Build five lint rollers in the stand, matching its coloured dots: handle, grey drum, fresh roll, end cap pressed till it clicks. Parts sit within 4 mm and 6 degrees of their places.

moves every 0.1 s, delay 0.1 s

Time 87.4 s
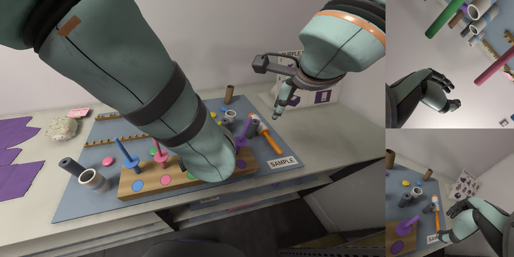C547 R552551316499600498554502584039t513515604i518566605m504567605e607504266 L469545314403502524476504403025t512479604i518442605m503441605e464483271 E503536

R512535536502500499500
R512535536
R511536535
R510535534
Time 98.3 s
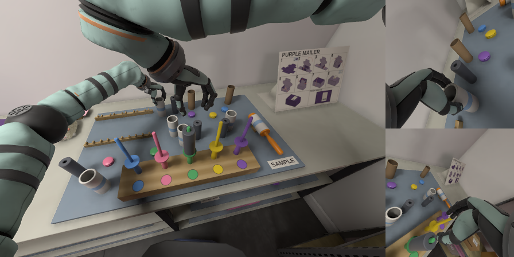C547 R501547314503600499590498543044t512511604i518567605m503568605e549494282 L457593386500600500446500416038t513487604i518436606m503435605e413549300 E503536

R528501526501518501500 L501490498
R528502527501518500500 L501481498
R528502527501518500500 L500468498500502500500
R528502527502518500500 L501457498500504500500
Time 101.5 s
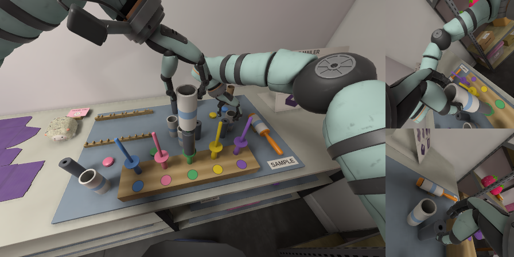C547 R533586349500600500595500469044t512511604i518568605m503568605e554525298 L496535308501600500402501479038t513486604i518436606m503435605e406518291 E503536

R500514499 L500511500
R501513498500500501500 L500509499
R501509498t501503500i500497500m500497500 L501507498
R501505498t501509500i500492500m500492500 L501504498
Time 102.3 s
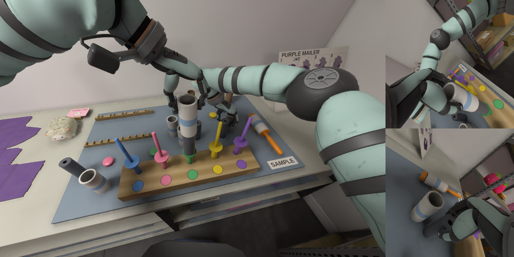C547 R532594349500600500595500469032t513517604i518561605m503562605e554530300 L496541308502600499402502479038t513486604i518436606m503436605e405522292 E503536

Rm500495500
Rm500495500 L501500498t500494500i499505499m501502500
Rt500505500i500498500m500501500 L500499495t500493500
Rt500506499i500497499 L498498493t501492499i500506499m501503500
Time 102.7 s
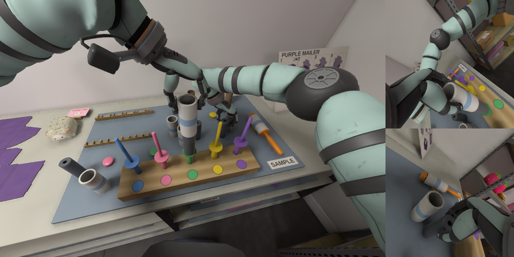C547 R532594349500600500595500469032t513515604i518561605m503558605e554530300 L496541308502600499402502479037t512486604i518436606m503436605e405522292 E503536

Rt500507499m500500499 L498498492t501491499
Rt500505499i500497499m500498499 L499499493
L500499495
L501499498
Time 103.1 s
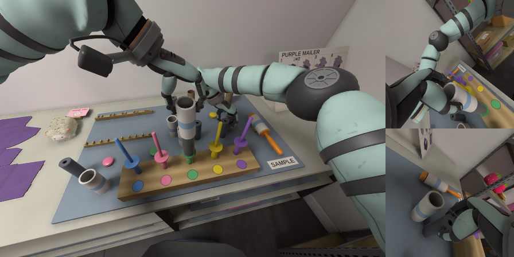C547 R532594348500600500595500469030t513517604i518560605m503560605e554530299 L495541305502600499402502479036t512486605i518437605m504436605e404521291 E503536

L502500502
L502500505
L502500505
L502501505
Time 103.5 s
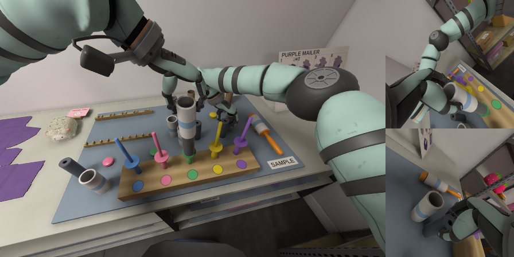C547 R532594349500600500595500469030t513517604i518560605m503560605e554530299 L496541307502600499402502479036t513486605i518437605m504437605e404521291 E503536

L502502502
L501504499
L501505499
L500505499
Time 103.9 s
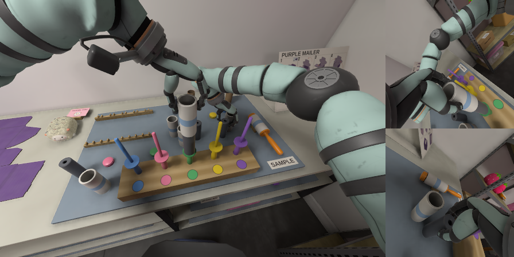C547 R532594349500600500595500469030t513517604i518560605m503560605e554530300 L496542308502600499402502479036t513485605i518437605m504437605e405522292 E503536

hold
hold
hold
L498499498
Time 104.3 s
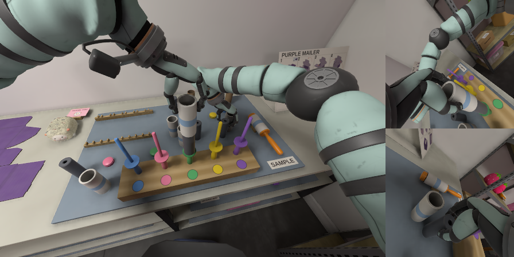C547 R532594349500600500595500469030t513517604i518560605m503560605e554530300 L496542308502600499402502479036t513485605i518437605m504437605e404522292 E503536

L495496497
L494497497t502492499m499503499
L495498497
L497499497
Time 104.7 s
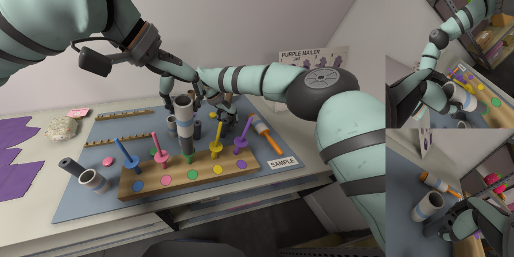C547 R532594348500600500595500469030t513517604i518560605m503560605e554530299 L494542307502600499402502479036t513486605i518437605m503437605e403522291 E503536

hold
L503499500
L506499501
L507500501
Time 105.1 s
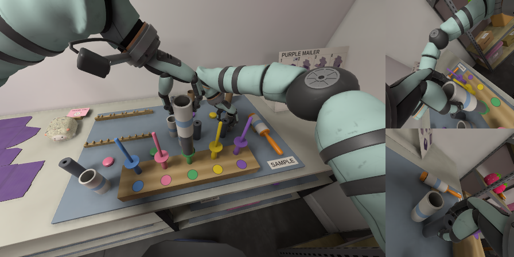C547 R532593348500600500595500469030t513517604i518560605m503560605e554530299 L494542307502600499402502479036t514486605i518437605m503437605e402522291 E503536

L507500501
L504501500
L501503499
L500504499
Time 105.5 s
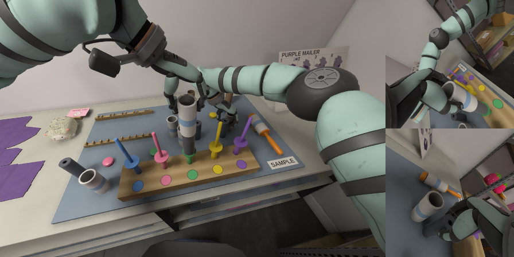C547 R532594348500600500595500469030t513517604i518560605m503560605e554530299 L496542308502600499402502479036t514486605i518437605m503437605e404522292 E503536

L500505499t499492499m501502500
hold
hold
hold
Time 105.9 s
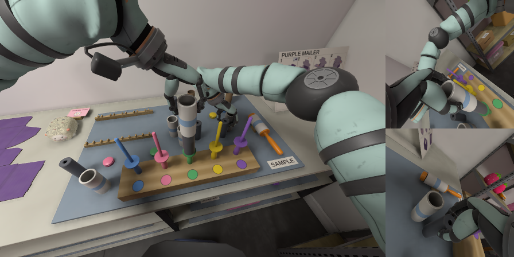C547 R532594349500600500595500469030t513517604i518560605m503560605e554530300 L496543308502600499402502479036t513485605i518437605m504437605e404523292 E503536

hold
L500500499499500500500t500494499m500501500
L500499499498500499500t500495499i499504499
Lt500496500
L500500499t500496500i500503500
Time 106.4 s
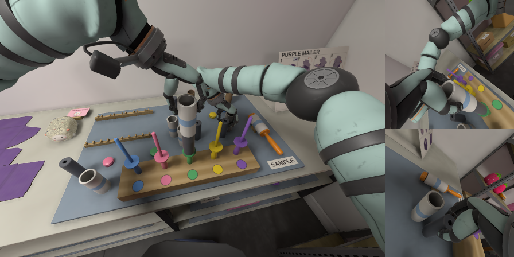C547 R532594349500600500595500469030t513517604i518560605m503560605e554530299 L496543308503600497402502479036t513486604i518437605m504437605e404523292 E503536

L500501499t500496500
L500503498t500496500i500502500m500500501
L501506499m500500501
L501507499t500497500m500501500
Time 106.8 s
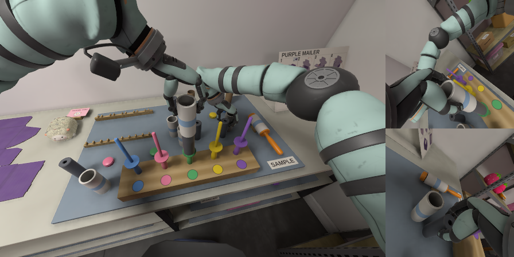C547 R532593349500600500595500469030t513517604i518560605m503560605e554530300 L496544308503600497402502479037t513487605i518436605m504436606e404524292 E503536

L500507499m500501499
L500506499
hold
hold
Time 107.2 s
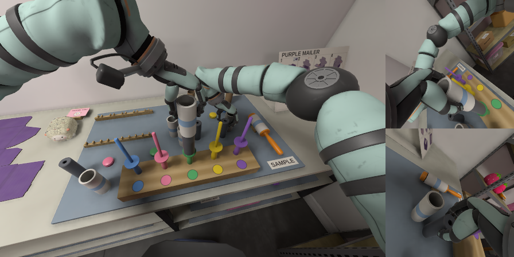C547 R532594348500600500595500469030t513517604i518560605m503560605e554530299 L496547308503600497402503479038t513487605i518436605m504437605e403525292 E503536

hold
Lt500498500i500501500
L501499498t500499500i500501500
Lt500501500i500499500m500499500
L500500499t500502500i500498500m500498500
L500502499
L501504498
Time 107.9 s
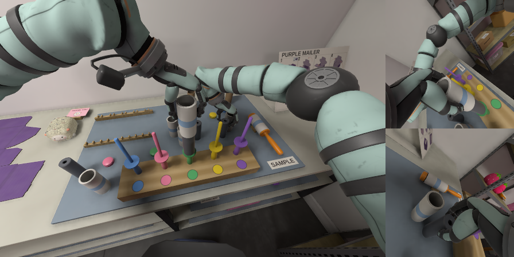C547 R532594348500600500595500469030t513517604i518560605m503560605e554530299 L496547308503600497402502479041t513489605i518434605m504435605e403525292 E503536

L501505498
L501505499
hold
hold
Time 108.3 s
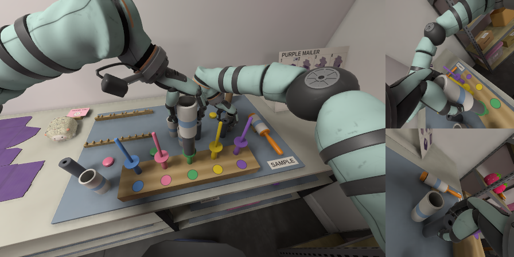C547 R532593348500600500595500469030t513517604i518560605m503560605e554530299 L496549308503600497402502479042t513489605i518434605m503435605e403527292 E503536

L500499498
hold
hold
L501497499t500502500i500498500m500498500
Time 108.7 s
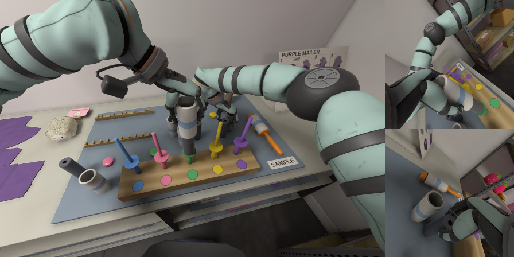C547 R532593348500600500595500469030t513517604i518560605m503560605e554530299 L496550307503600497402502479042t513489605i518434605m503435605e403527292 E503536

L501494498
L501485498m500498500
L501477498t500500499m500498500
L501473497501500502500t500499500
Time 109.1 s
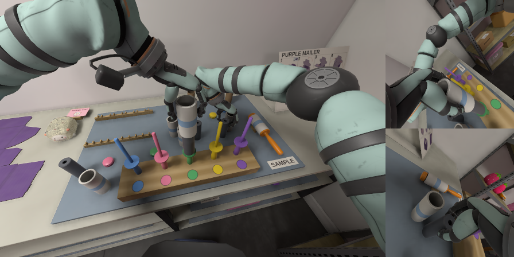C547 R532594348500600500595500469030t513517604i518560605m503560605e554530299 L496545307503600497402502479046t513491605i518432605m503433605e403525292 E503536

L501472496502500503500t500497500i500503500m500503500
L502477496502500502500t500495500i500505500m500505500
L501485497t500495500i500505500
L500492499501500501500t500495500i500505500m500505500
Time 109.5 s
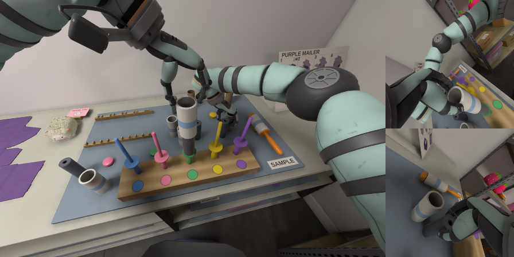C547 R532594348500600500595500469030t513517604i518560605m503560605e554530299 L496535306500600499402500479040t513488605i518435605m503435605e406518291 E503536

L500496500t500496500i500505500m500505500
Lt500496500
Lt500494499i500504499
L501500498t502478494i499514496m500507498
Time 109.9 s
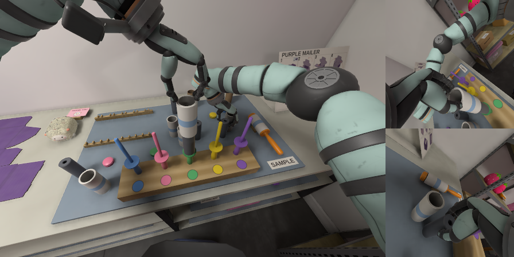C547 R532594348500600500595500469030t513517604i518560605m503560605e554530299 L496534307499600500402499479029t513483605i518441605m503440605e407517291 E503536

L501501498t500497500i500502500m500501500
L501502499t500504501i500496501m500499501
L500503499
L500504499
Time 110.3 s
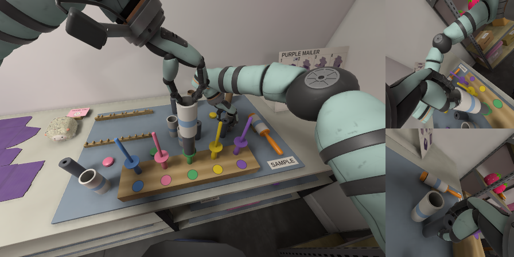C547 R532594348500600500595500469030t513517604i518560605m503560605e554530299 L496535307499600500402499479022t513477604i518443605m503442605e406517291 E503536

L501504500m500499500
L501505500
L500506500
hold
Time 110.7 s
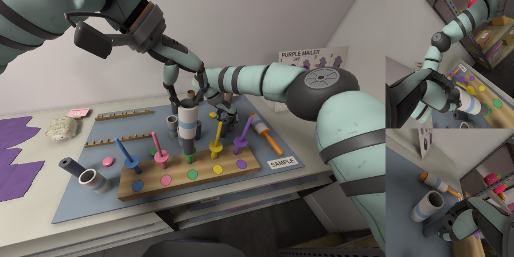C547 R532594349500600500595500469030t513517604i518560605m503560605e554530299 L496537307500600500402500479026t513480604i518441605m503441605e406518291 E503536

L500501499t499501500
hold
Li500499501
L501500499
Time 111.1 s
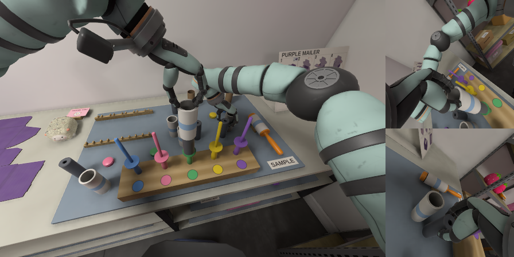C547 R532594348500600500595500469030t513517604i518560605m503560605e554530299 L496538307500600500402500479027t513480604i518441605m503441605e406519291 E503536

L500504499500500498500
L500509499501500497500e493508499
L499515499501500497500
L499520500i500501499
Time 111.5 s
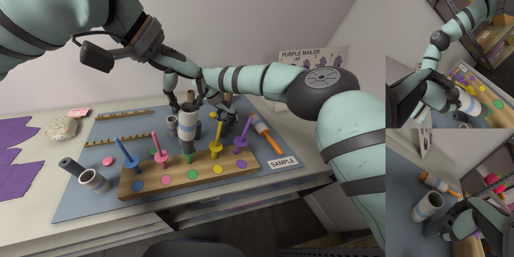C547 R532593348500600500595500469030t513517604i518560605m503560605e554529299 L496541307503600501402503479028t512481604i518440606m503441605e404520291 E503536

L500524500t501500500
L500527499500500500500
R501499499 L500527499t501499500i500501500
Rt499504499i499497500m501497499 L500525499i500502500
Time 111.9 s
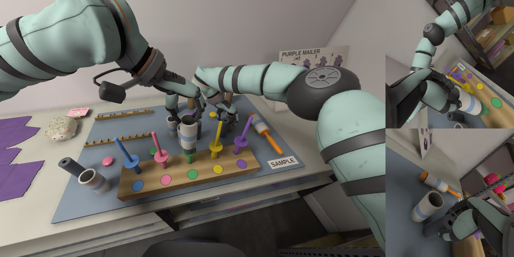C547 R532593348500600500595501469030t513517604i518560605m503560605e554529299 L495551307504600501402504478028t513481604i518440605m503441605e401526291 E503536

L501520498
L501513499t500499500
L501506499
hold
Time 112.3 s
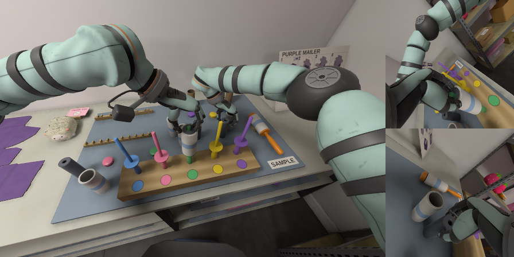C547 R532593348500600500595500469030t512517604i517559605m504559605e554529299 L495558307504600501402504479027t513481604i518441605m503441605e400531292 E503536

Lt500499500
hold
R500497499 L500500499
R500491499 L500492498
R501483498500499500500 L500484498t500502500i500497500m500496500
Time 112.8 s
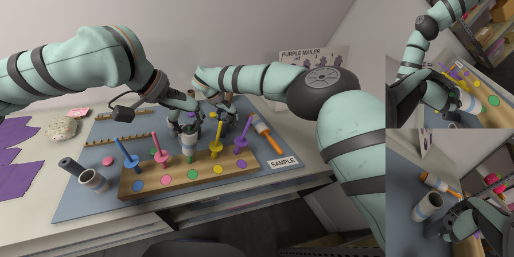C547 R532593348500600500595500469030t512517604i517559605m504559605e554529299 L495558307504600501402504479027t513481605i518442605m503441605e400531292 E503536

R501470498500497500500 L495482501t500508500i500491500m500491500
R501459498500494500500 L487486505t500510500i500489500m500490500
R500452498500492500500 L475492511500500501500
R500448498500491500500t501505500m500498500e497472490 L465497516t500505500
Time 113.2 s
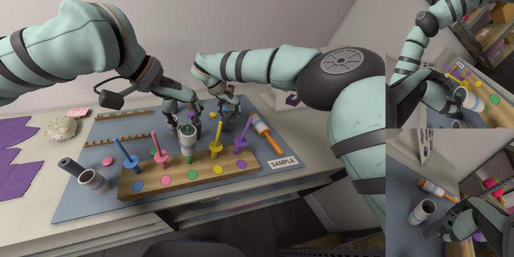C547 R532581348499600500597501474030t512517604i517559605m504559605e554521297 L492552308504600501402504479040t513486605i518434605m503433605e398528290 E503536

R500447498500490499500e497473488 L458499520500500502500
R501447498500490499500 L455500522
R501447499500491500500 L456507521499500502500
R501447498500491500500 L460515519499500503500
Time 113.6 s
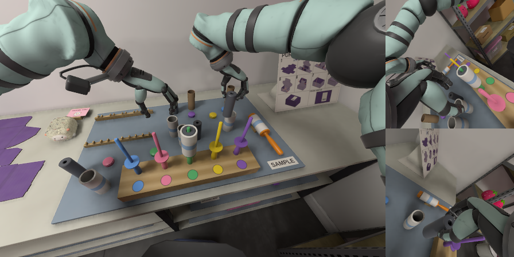C547 R532558348500600500599500488030t512517605i517559605m504560605e553507291 L475553317502600500402503479048t513491605i518431605m503430605e389531282 E503536

R502448495500489500500 L470528515
R503451490500488500500 L480539510
R506462480500487500500 L490545504
R508473470500484500500 L497548500
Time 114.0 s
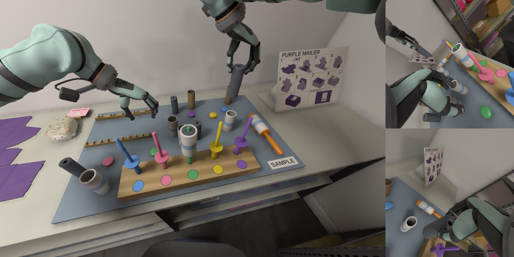C547 R533536347500600500600500505030t512517605i517559605m503560605e552495283 L460565324500600499402500479048t513491605i518430605m503430605e383537277 E503536

R510484460500483500500e541480478 L501550499
R511494454500483500500t501506499 L502550498
R511501455499484500500i500497499 L501548499
R509504460499485500500 L500542499
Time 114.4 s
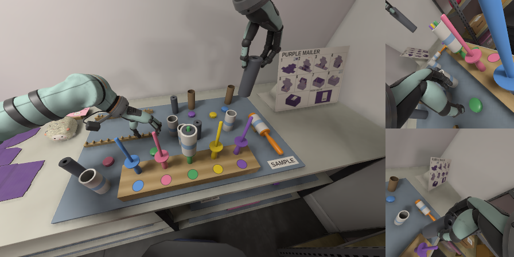C547 R536528331500600501595500530030t512517605i517560605m503560605e569485272 L459588325500600499402500479048t513491605i518430605m503430605e380548275 E503536

R506507472499490500500 L500531499
R503509484499495500500 L500519499
R502506493 L501509499
Rt500505499i500497500 L501502499
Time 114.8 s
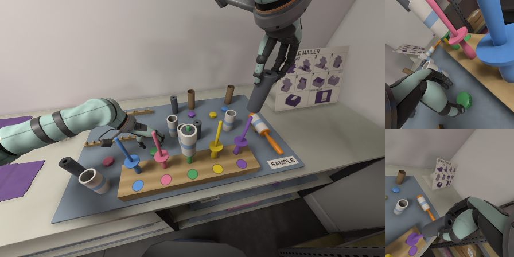C547 R539531318500600501589499545030t513517604i518560605m503560605e580484267 L459602325500600499402500479048t513491605i518430605m503430605e381556275 E503536

Rt500504499
hold
hold
R500503498499500500500 L500506499501501500500
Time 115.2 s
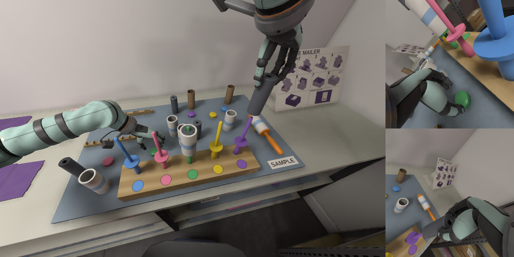C547 R539532318500600500589500546030t513517604i518560605m503560605e581484267 L459603325500600499402500479048t513491605i518430605m503430605e381556275 E503536

R500508498498500500500 L500514500
R501508498 L500516500
R501506498 L500514499t500496500i500503500m500503500
R501505499 L501507498t500491500i500509500m500508500
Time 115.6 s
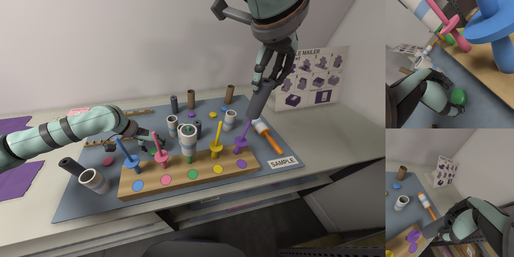C547 R539535317500600498589501546030t513517604i518559605m503559605e581485268 L459609325500600500402500480048t513491605i518430605m503430605e381559274 E503536

R501505499 L501502498t500495500i500506500m500506500
R501505498 Lt500495500i500503500m500501500
R501504498 Lt500499500i500501500m500502500
L500498500t500496500i500505500m500505500
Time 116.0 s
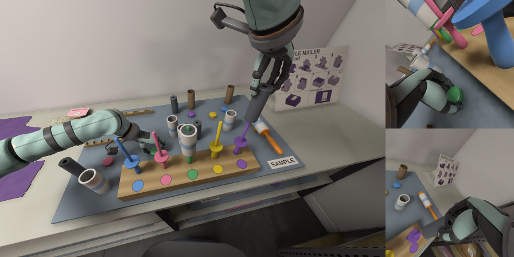C547 R539538317500600498589500545030t513517604i518559605m503559605e582487270 L459611325500600500402500480036t513485605i518437605m503436605e381560274 E503536

Lt500495500m500505500
R501499499 Lt500499500i500499500m500502500
Lt500495499i500501500
Lt500493498i500502499
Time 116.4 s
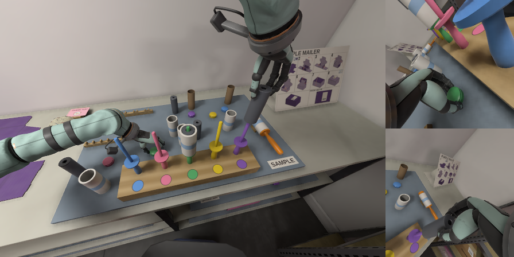C547 R539539317500600498589500545030t513517604i518559605m503559605e582487270 L459611325500600500402500480034t513485605i518438605m503439606e381560274 E503536

Li500505499m500502499
Lt500494499m500503499
L500499499
hold
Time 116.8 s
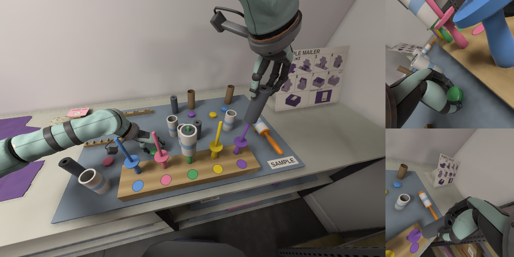C547 R539539317500600498589501545030t513517604i518559605m503559605e582487270 L459611325500600500402500480032t513483604i518438605m503438605e381560274 E503536

hold
R500505499t500506499
R500513499t500507499i500496499m500497499
R501520499
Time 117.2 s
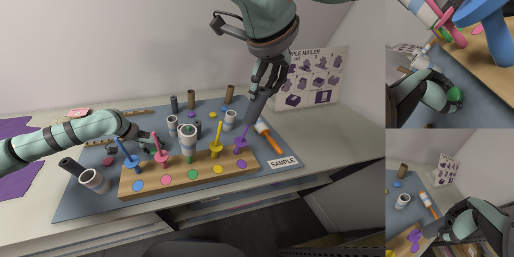C547 R538541318500600498589500545030t513517604i518559605m503559605e582487270 L458611325500600500402500480032t513483604i518439605m503438605e381560274 E503536

R501525499
R501528498
R501528498e504518516
R501527499
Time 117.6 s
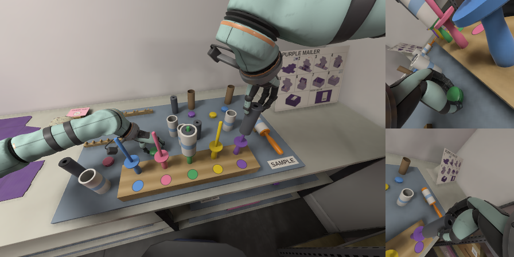C547 R539553317501600498589500545029t513517604i518559605m503559605e583492275 L458611325500600500402500480032t513484604i518439605m503439605e381560274 E503536

R501525499
R501518498
R500510499
R500504499
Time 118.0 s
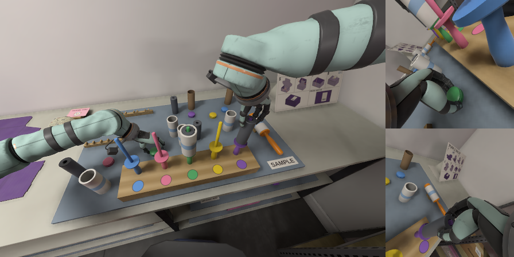C547 R539563317500600498589500545029t513517604i518559605m503559605e584499280 L458612325500600500402500480032t513484604i518439605m503439605e381561274 E503536

hold
hold
Rt500505499i500497499m500498499 L501490499
R500497499t500502500i500499500m500499500 L501480499
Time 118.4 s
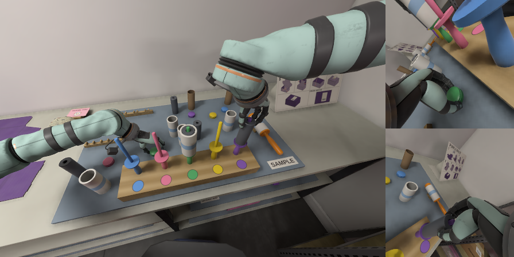C547 R538564318500600498589500545029t513517604i518559605m503559605e584500281 L458611325500600500402500480032t513484604i518439605m503439605e381561274 E503536

Rt500499500i500501500m500501500 L501467499
R501497498t500499500i500501500m500502500 L501456499
R501492498t500498500i500502500m500502500 L501449499
R501486500t500498500i500503500m500503500 L501445499
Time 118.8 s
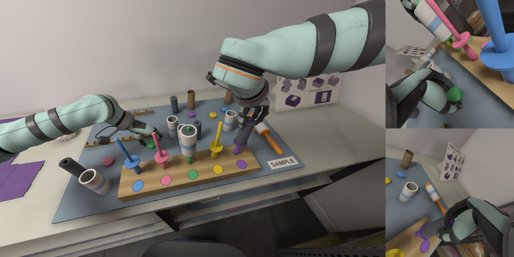C547 R538563317500600498589501545032t512516604i518560605m503561605e584499281 L459596325500600500402500479032t513484604i518439605m503439605e380554275 E503536

R501483503t500495500i500507500m500507500 L501445498e503472504
R501484508500502500500t500498500i500503500m500503500 L501445499
R502493518500504500500t500494500i500507500m500507500 L502444499
R502503529500505500500t500493500i500508500m500507500 L503445498t502493499
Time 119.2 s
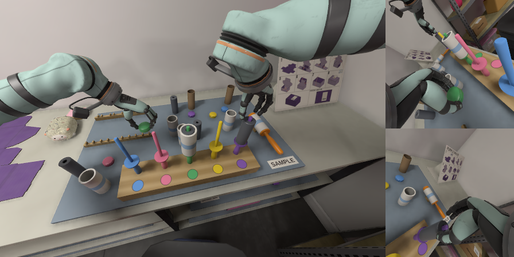C547 R538556321500600498590501544041t512512604i518565605m503566605e583496279 L459571325500600501402500480032t513484604i518439605m503439605e381541276 E503536

R503510539501506500500m500507500 L510449495
R503514544501508500500 L519454491
R503515546501508500500 L531465486
R504517546502508500500 L542477481
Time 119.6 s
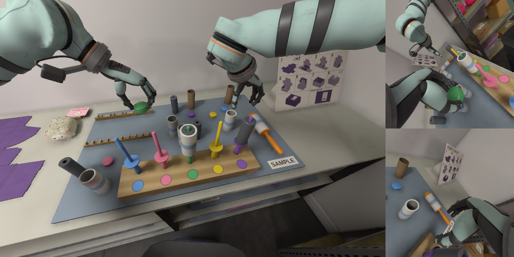C547 R539561338500600497594501534054t512506604i518573605m503573605e576501285 L465550322500600500402500479032t514484604i518439605m503439605e385531279 E503536

R504523542502508500500 L547488478
R503529537502507500500 L549496477500500500500t499494499
R502535527502504500500 L547501477
R502537516502502500500 L543504479
